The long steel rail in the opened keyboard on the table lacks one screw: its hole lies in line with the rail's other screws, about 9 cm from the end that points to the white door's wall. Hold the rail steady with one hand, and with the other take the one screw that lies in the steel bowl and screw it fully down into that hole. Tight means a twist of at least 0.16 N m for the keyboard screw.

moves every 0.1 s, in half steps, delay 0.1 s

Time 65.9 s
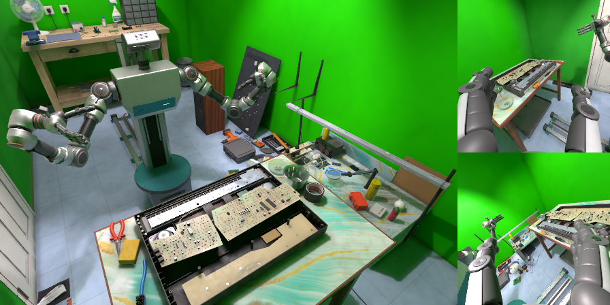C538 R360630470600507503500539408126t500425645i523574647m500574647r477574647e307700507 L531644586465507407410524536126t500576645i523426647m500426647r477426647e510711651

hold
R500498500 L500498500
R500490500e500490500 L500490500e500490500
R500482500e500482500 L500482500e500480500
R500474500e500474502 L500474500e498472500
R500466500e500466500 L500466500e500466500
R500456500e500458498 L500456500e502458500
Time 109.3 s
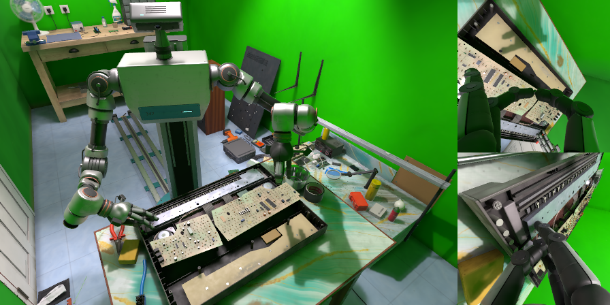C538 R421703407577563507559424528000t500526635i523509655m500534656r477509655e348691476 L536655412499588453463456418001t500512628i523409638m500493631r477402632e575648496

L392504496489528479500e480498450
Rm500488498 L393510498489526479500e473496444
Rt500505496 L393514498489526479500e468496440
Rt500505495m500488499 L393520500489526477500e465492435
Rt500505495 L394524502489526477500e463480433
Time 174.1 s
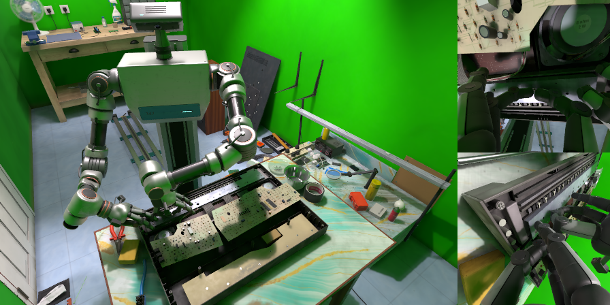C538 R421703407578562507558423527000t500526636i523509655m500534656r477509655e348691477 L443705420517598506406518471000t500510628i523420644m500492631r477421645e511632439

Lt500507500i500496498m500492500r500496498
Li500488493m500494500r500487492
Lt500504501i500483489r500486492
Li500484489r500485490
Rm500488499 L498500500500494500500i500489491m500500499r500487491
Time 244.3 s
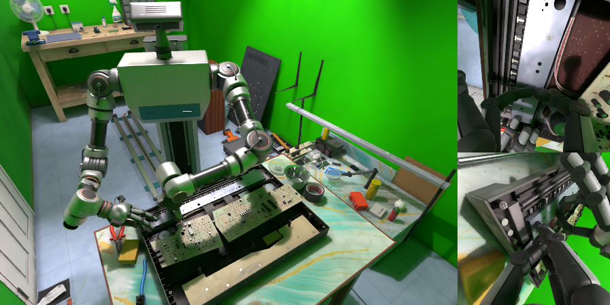C538 R421703407578562508558423527000t500525636i523509655m500533656r477509655e348691477 L443706420494599510550512414000t500509629i523396628m500492632r477397628e523640445

L499502498500588500500
Rt500507495m500487498 L499502498500588500500
Rm500490499 L499502498500586498500
Rm500490499 L499502498500586500500
Rt500507495m500489499 L499502498500588500500
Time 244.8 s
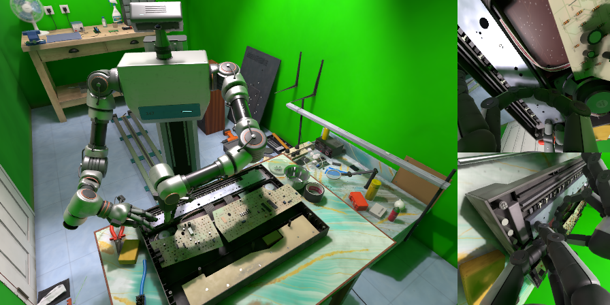C538 R421703407578562508558423527000t500525636i523509655m500533656r477509655e348691477 L443706420504599512471512405000t500509629i523396628m500492632r477397628e518636442

L500502498500588500500
L500502500500588500500
L500502500500588500500
Rt500506495i500479493 L498502500500582500500
L499502498500550498500
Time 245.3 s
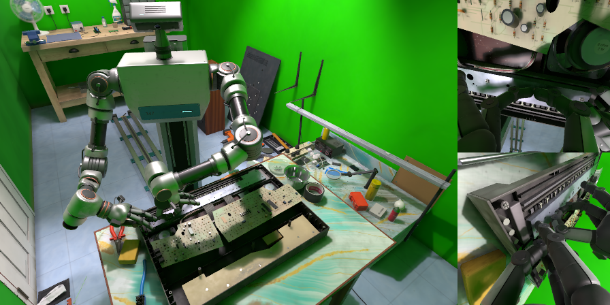C538 R421703407578562508558423527000t500526636i523510656m500533656r477509655e348691477 L443706420510599505410511457000t500509629i523396628m500492632r477397628e515631440

Rt500506494 L500502498500518498500
Rm500488500
hold
Ri500479492 Lt500487491m500522484
Rt500506495m500488499 Lt500495497m500508495
Rt500506495m500487499 Lt500501500m500499500
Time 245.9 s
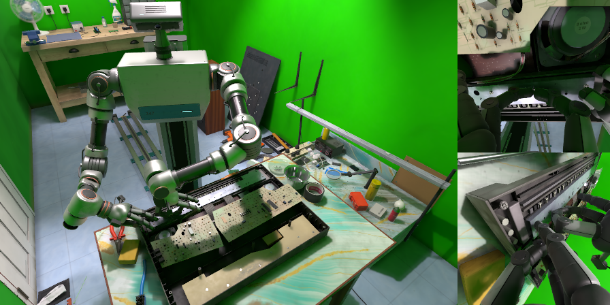C538 R421703407578562508558423527000t500526636i523509655m500534656r477509655e348691477 L443706420512599503405512471000t500509629i523396628m500492632r477397628e515631440

Lt500502500
Rt500508492m500488499 Lt500503500m500498500
Rt500506495 Lt500503500m500497500
Ri500479493 Lt500506500i500500501m500493500r500500501
Lm500494499
Rm500488498 Li500501501m500496499r500501501
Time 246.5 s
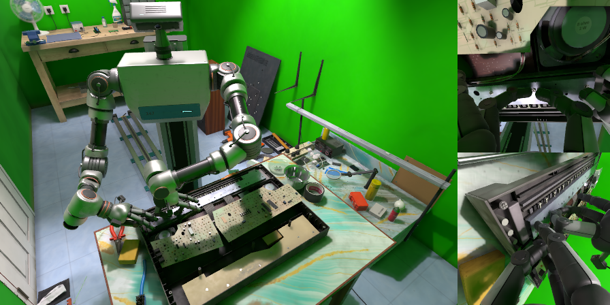C538 R421703407578562508558423527000t500526636i523509655m500534656r477509655e348691477 L443706420512599503405512471008t500513629i523396628m500488632r477396628e515631440

Rt500506496
L500502498500492500500t500502500
Rm500488499 L500500498500458500500t500501500
Rt500505495 L500496498500420500500
L501494496500402500500
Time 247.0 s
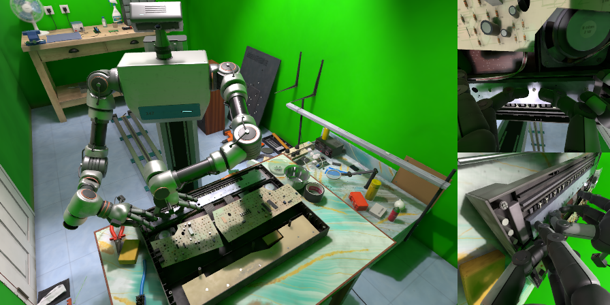C538 R421703406578562507558423527000t500527636i523510656m500533655r477509655e348691476 L443705420511599506413512452013t500516629i523397629m500485631r477398629e516632440

Rm500486500 L500496494502398500500
Rm500487500 L499500498502400500500
Rt500505494m500488500 L500500498500400500500
Rt500506494 L502502499500400500500
L502502499500400500500
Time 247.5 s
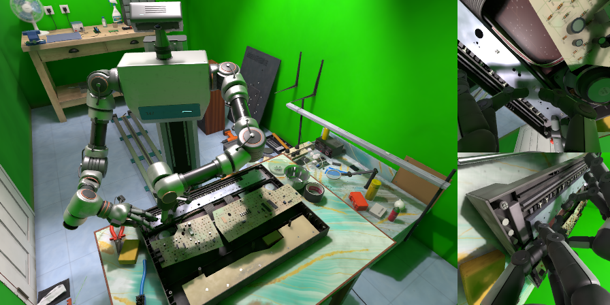C538 R421703407578562508558423527000t500526636i523509656m500534656r477509655e348691477 L443704420502599512480512403013t500516629i523397629m500485631r477397629e519636442

Rt500506495i500479492 L500502498502400500500
L500502500502400500500
L500502500500400500500
Rt500507495 L500504498500400500500
Rt500505496m500488499 L500506498500400500500
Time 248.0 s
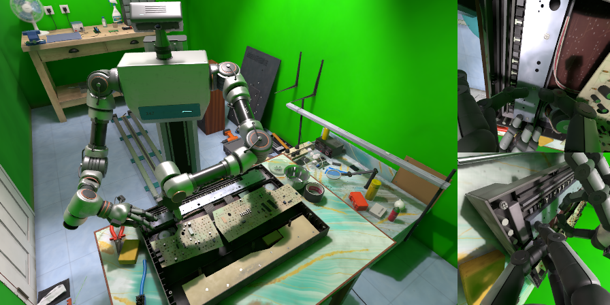C538 R421703407578562508558423527000t500526636i523509655m500534656r477509655e348691477 L443705420492599509567512427013t500516629i523397629m500485631r477397629e525641446

Rt500507494 L500508500500406500500
Rt500505496 L500506500500442500500
L500504500500480500500
Ri500479493
Rm500488498 L499502498
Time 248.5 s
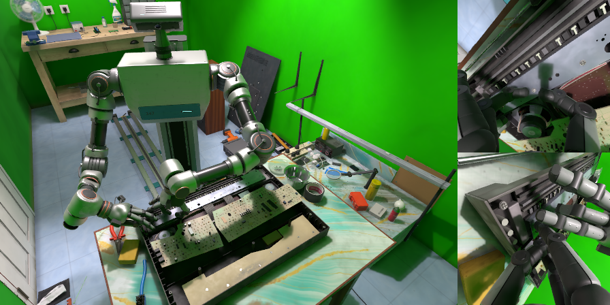C538 R421703407578562508558423527000t500526636i523509655m500533656r477509655e348691477 L443706420488599502598512482013t500516629i523397629m500485631r477397629e528645448

Rt500505496
hold
Rm500488499 L500502498t500497500m500503500
Rt500504496m500488500 Lt500495500m500505500
Lm500505500
Rm500488500 Lt500496500m500505500
Lt500496500m500505500
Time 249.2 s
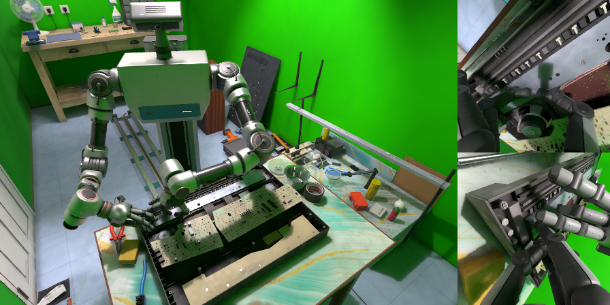C538 R421703407578562508558423527000t500526636i523509656m500534656r477509655e348691477 L443706420488599502598512481005t500512629i523397629m500489631r477397629e528645448

Lm500505500
Lt500496500m500505500
Lt500501499m500501499
Lt500494495i500503503m500511492r500503503
Rm500489499 Lt500488491i500505505m500520484r500505504
Rt500505496 Lt500484488i500506505m500526478r500506505
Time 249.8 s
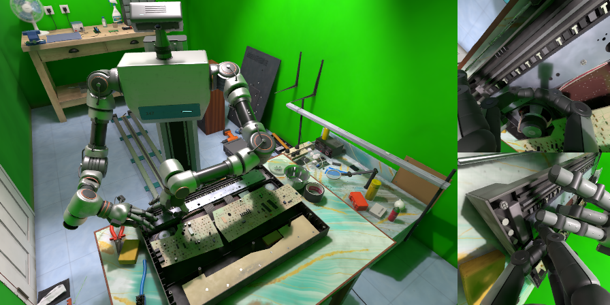C538 R421703407578562508558423527000t500525636i523509656m500533656r477509655e348691477 L443706420488599502598512481000t500510629i523398630m500492631r477398630e528645448

Li500506505r500506505
Lt500483488i500506505m500527478r500506505
Rm500489499 Li500506505r500507505
Li500507505m500527477r500507505
Lr500507504
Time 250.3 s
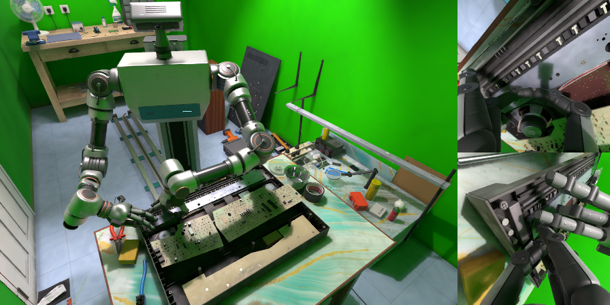C538 R421703407578562508558423527000t500525636i523509656m500533656r477509655e348691477 L443706420488599502598512481000t500510629i523408638m500492632r477409638e528645448

Rt500505495i500479492 Lr500507504
Rm500489500 Li500503502r500507504
Li500503502r500507504
Lr500507503
hold
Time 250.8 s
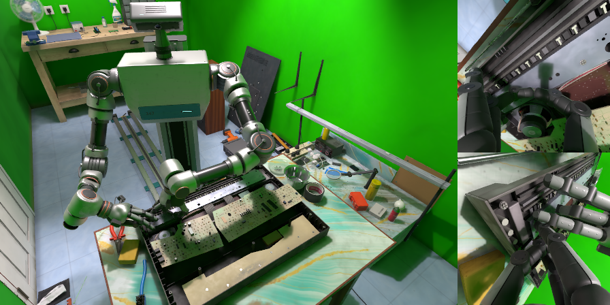C538 R421703407578562508558423527000t500525636i523509655m500534656r477509655e348691477 L443706420488599502598512481000t500510629i523413642m500492632r477420644e528645448

Rm500486498
Rm500487498
Rm500489499
Ri500479493
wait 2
Li500492494r500488493
Li500490493r500483490
Li500490492r500484490
Li500489491r500485489
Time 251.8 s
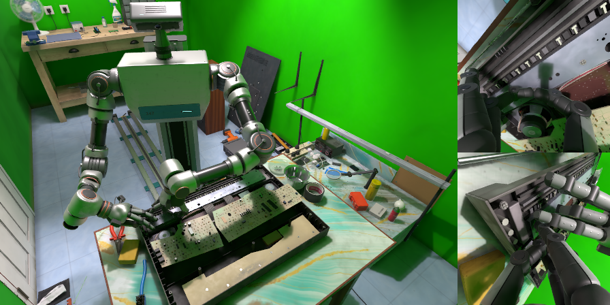C538 R421703407578562508558423527000t500525636i523509656m500533656r477509655e348691477 L443706420488599502598512481000t500510629i523405636m500492632r477407636e528645448

Rt500505496m500489499 Li500491492r500489492
hold
hold
hold
hold
L500504498500536500500
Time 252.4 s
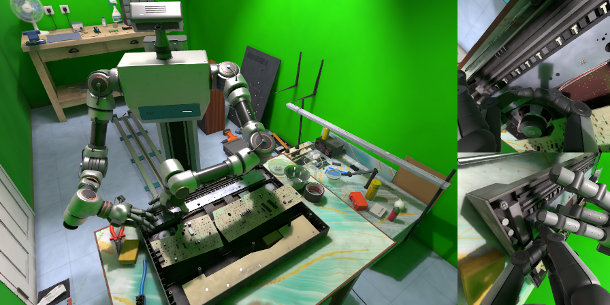C538 R421703407578562508558423527000t500525636i523509656m500533656r477509655e348691477 L443706420488599502598512481000t500510629i523397628m500492632r477396628e528645448

L500504498500574500500
Rt500505495m500489500 L499504498502588500500
L499504498502588500500
L499504498500588500500
Rm500489499 L499504498500588500500
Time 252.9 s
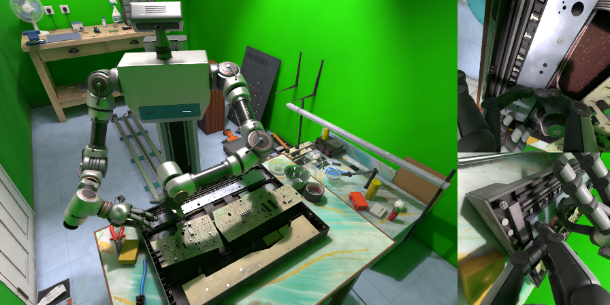C538 R421703407578562508558423527000t500525636i523509655m500533656r477509655e348691477 L443706420492599509564512424000t500509629i523397628m500492632r477396628e524641446

Rm500487498 L500504498500588498500
Rt500506496m500489499 L501504496500588500500r500499499
Rt500508494 L499502498500588500500r500500499
Rt500506495 L500502498500588500500
Rt500506495i500479492m500489499 L500502498500588500500r500499499
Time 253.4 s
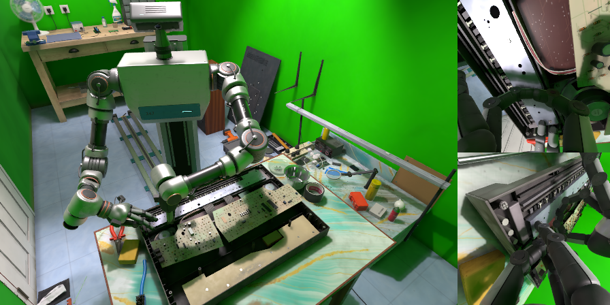C538 R421703407578562508558423527000t500526636i523509656m500533656r477509655e348691477 L443706420501599512487512402000t500507627i523397628m500495629r477397629e519637442

Rt500507495 L498502500500588500500r500496496
Rt500505496 L499502498500588500500
L499502498500586500500r500497497
Rt500507495 L499502498500586500500
Rt500505496 L498502500500582500500
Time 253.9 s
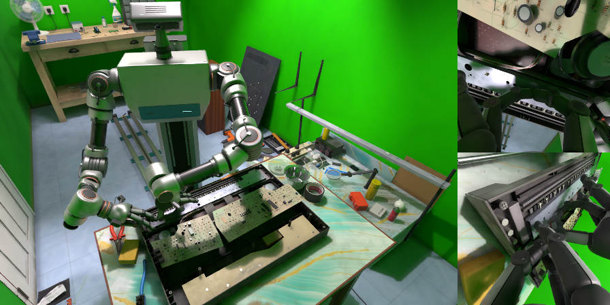C538 R421703407578562508558423527000t500526636i523509655m500533656r477509655e348691477 L444706420509599508424512437000t500507627i523397628m500495629r477397629e516633440

L498502500500552500500
Rt500504495i500478492
Rm500488500
hold
Lt500502500i500501501m500509493r500499499
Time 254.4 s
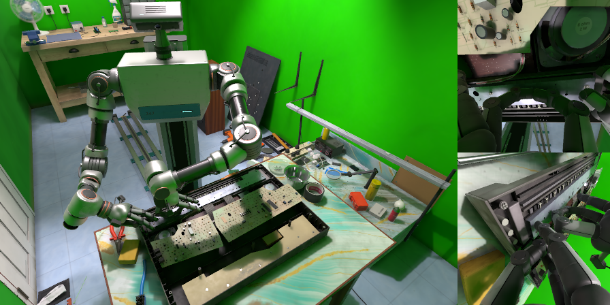C538 R421703407578562508558423527000t500525636i523509655m500534656r477509655e348691477 L443706420511599504405512471000t500507627i523397628m500495629r477397629e515631440

Rm500489499 Lt500511502m500489501
Ri500478492 Lt500511502m500488502
Lr500499499
Rt500506496 Lm500494501
Ri500477493
